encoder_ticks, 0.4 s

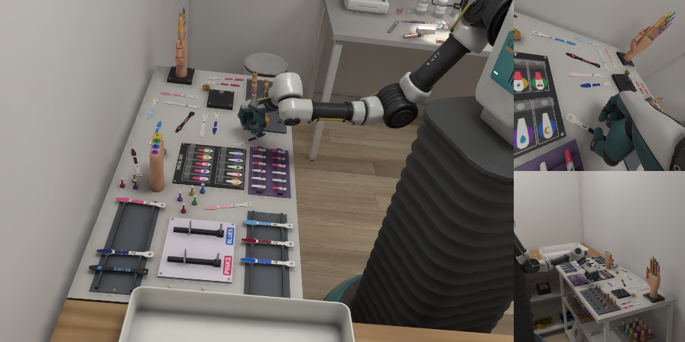R joints 15 14 81 -20 -78 65, 477 -420 31, 0 0 -100, 42 -91 0, 4, tips 17 33 106, 18 61 108, 7 44 74, -10 40 66, -22 39 59. Torso joints 371. Base. Camera 885 718 854, -29 -73 -63, -95 28 11
2214,2206,2975,1824,1159,2788,4,17,33,106,18,61,108,7,44,74,-10,40,66,-22,39,59,371,0,0,2048

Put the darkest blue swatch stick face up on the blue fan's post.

2212,2196,2907,1809,1223,2815,4,17,33,106,18,60,108,7,44,74,-10,40,67,-21,39,59,371,0,0,2048
